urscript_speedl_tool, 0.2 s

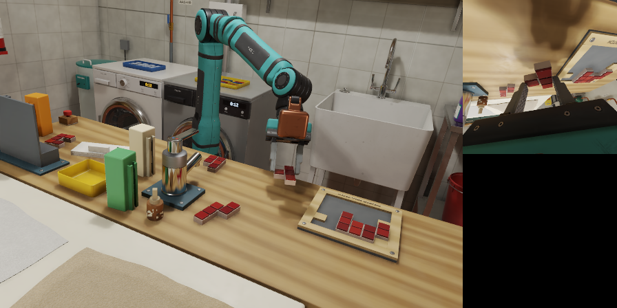R 166 369 782, -5 80 -60, 100 0 -9, 51. Camera 441, 3 40 92, 100 -8 0

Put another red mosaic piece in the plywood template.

speedl(in_tool([-0.070, 0.212, 0.065, 0.27, 0.00, 0.36]), a=5)
rq_move(160)
